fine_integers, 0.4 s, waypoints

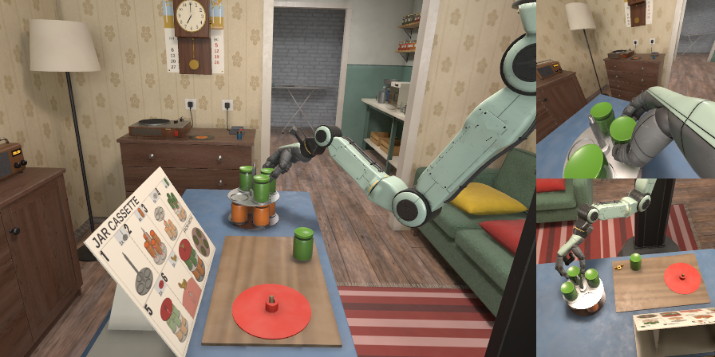R 593 -474 168, 63 13 -77, 20 -98 0, 49, tips 19 22 149, 31 88 150, 8 92 150, -13 52 67. Base. Camera 599 692 563, 0 -94 -33, -100 -1 2
59317,-47396,16755,-28754,-2877,-10477,4857,1910,2215,14870,3090,8780,14995,815,9186,14960,-1329,5208,6697,0,0,0

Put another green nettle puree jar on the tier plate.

59298,-47398,16855,-28766,-2873,-10471,5065,1911,2117,14870,3092,8903,14989,819,9300,14964,-1327,5212,6689,15,0,1
